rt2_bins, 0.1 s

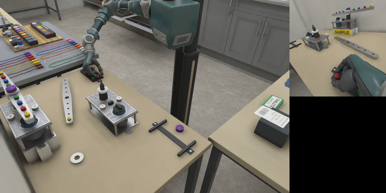R 421 -117 823, -37 60 -71, 85 53 0, 13, tips 15 26 125, 16 63 123, 6 44 71, -10 41 64, -21 39 59. Base. Camera 666 937 1458, -36 -71 -60, -89 46 -1

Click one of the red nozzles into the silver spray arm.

0 128 128 130 128 128 128 200 128 128 128 127 130 128 128 128 129 128 128 128 128 128 128 128 128 128
